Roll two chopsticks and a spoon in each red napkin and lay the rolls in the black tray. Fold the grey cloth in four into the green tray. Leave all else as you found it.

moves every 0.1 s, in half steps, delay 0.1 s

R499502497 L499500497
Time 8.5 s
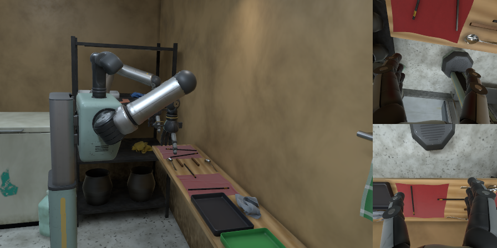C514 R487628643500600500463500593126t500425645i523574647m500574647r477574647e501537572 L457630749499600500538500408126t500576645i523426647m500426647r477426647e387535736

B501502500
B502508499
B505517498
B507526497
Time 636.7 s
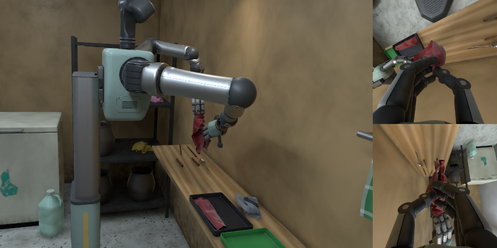C514 R536604621475558578405500469000t500494643i523502645m500510646r477505645e546534494 L522583657510594469519529594000t500505643i523497645m500489648r477496645e450503715

R502454487486500496500 L496510503495526487500
R500452491485500495500e501442507 L496512503495526487500
R499448493485498495500 L496512503495526487500
R500446496483498494500 L496510503496526485500
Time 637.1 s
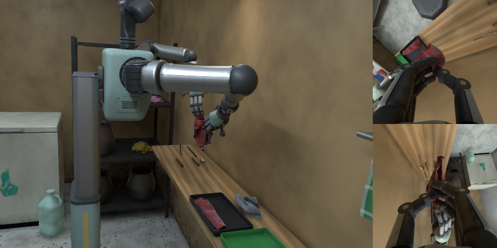C514 R537592618478568570405500470000t500494643i523502645m500510646r477504645e545520494 L522585657513592462542530586000t500505643i523497645m500489648r477496645e445507718

R501444494481500493500 L497510501494526484500
R498448495483500494500 L497510501495524487500e487508505
R500450496483500494500 L497510501495522487500e488504503
R500458496485500495500 L497508501497518488500
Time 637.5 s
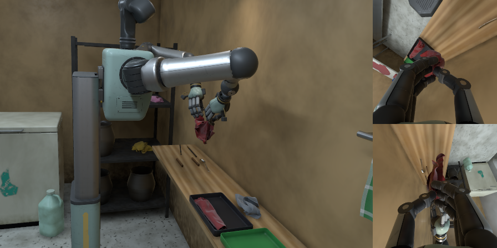C514 R538581617481576562405500469000t500494643i523502645m500510646r477504645e545511497 L522587658514589456559528576000t500505643i523497645m500489648r477496645e443509719

R499464497488500497500 L497506501498514490500
R499480497 L496504498498508495500
hold
hold
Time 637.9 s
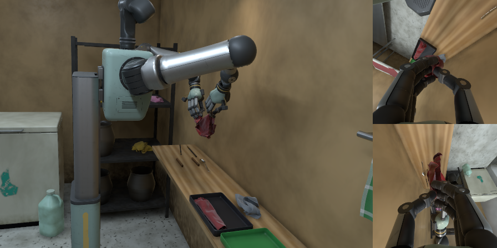C514 R538573616482582555405500469000t500494643i523502645m500510646r477504645e543503501 L521588658516587453569525568000t500505643i523497645m500489648r477496645e440510720

hold
hold
hold
hold
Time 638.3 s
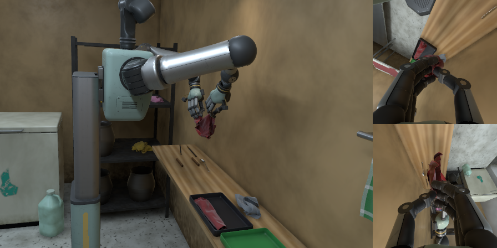C514 R538573616482582555405500469000t500494643i523502645m500510646r477504645e543503501 L522588658516587453569525568000t500505643i523497645m500489648r477496645e440510720

R496500498
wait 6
Lt500495498m500508497
Lt500500499i500496501m500505498r500497501
Lt500505501i500493502m500502499r500494502
Lt500507502i500492502m500501499r500494502
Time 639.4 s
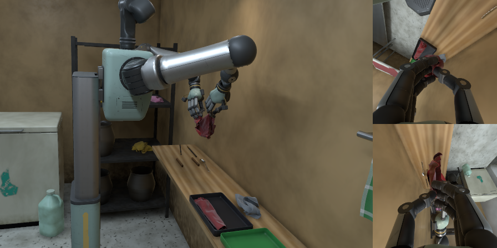C514 R538573616482582555405500469000t500494643i523502645m500510646r477504645e543503501 L522588658516587453569525568000t500506643i523496645m500489647r477495645e440510720

Lt500507502
hold
Lt500504500i500497500m500497500r500497500
Lt500503500i500497500r500496500
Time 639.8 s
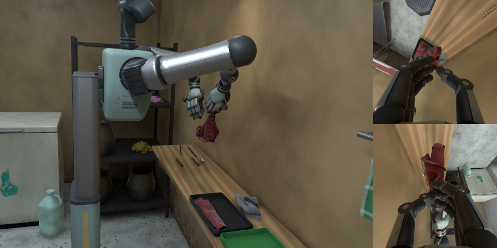C514 R538573616482582555405500469000t500494643i523502645m500510646r477504645e543503501 L522588658516587453569525568006t500513645i523489647m500490647r477490647e440510720

Lm500497500
hold
Lt500503500i500497500m500497500r500497500
Lt500503500i500497500m500497500r500497500
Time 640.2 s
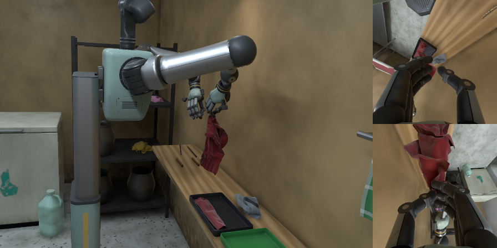C514 R538573616482582555405500469000t500494643i523502645m500510646r477504645e543503501 L522588658516587453569525568011t500515645i523487647m500486647r477486647e440510720

hold
hold
Lt500503500i500497500m500497500r500497500
Lt500504500i500497500m500497500r500497500
